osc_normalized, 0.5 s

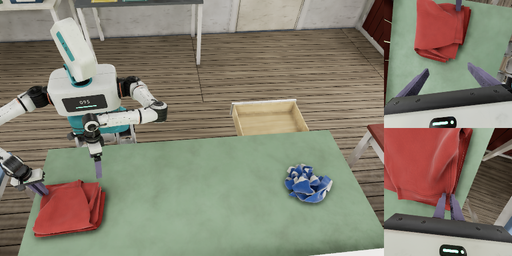R 454 -255 852, 0 12 -99, 5 -99 -12, 14. L 448 34 1011, 13 -15 -98, -96 -28 -8, 126. Base. Camera 1254 327 2125, -65 13 -75, 18 98 1

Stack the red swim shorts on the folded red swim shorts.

[-0.004, 0.033, 0.001, 0.023, 0.004, -0.002, 0.89, 0.000, 0.000, 0.000, 0.000, 0.000, 0.000, -0.96, 0.000, 0.000, 0.000]
